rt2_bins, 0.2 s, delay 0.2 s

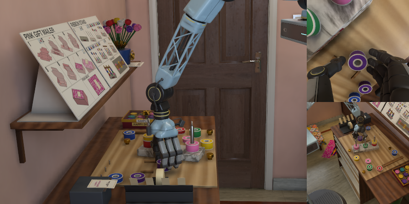R 714 162 41, -1 3 -100, -42 91 3, 63, tips 0 -48 176, 30 39 178, 0 39 178, -30 39 178. Camera 799 1703 680, -3 -97 -25, -100 5 -4

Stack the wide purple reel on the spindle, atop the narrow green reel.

0 128 128 129 128 128 128 192 128 128 127 128 125 127 128 125 127 128 125 127
